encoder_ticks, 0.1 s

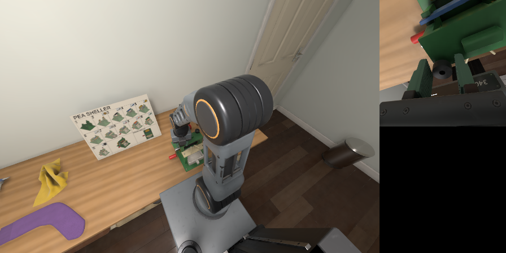R joints 0 3 140 0 37 -166, 346 2 173, 0 0 -100, -24 -97 0, 37. Torso joints 584. Base. Camera 7 131 756, 56 -29 -78, -46 -89 0
2043,2086,3639,2050,2465,161,37,584,0,0,2048

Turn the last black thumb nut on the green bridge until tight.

2044,2086,3639,2051,2465,160,0,584,0,0,2048
